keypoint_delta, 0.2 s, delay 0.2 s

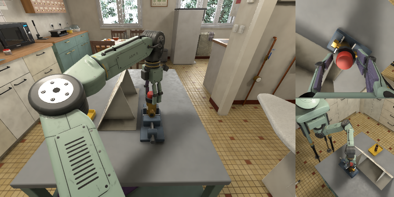R 19 336 525, 0 100 0, 55 0 -84, 68. Base. Camera 487, 0 55 83, 100 0 0

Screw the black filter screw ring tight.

R501501500511499483487499519 B500500500
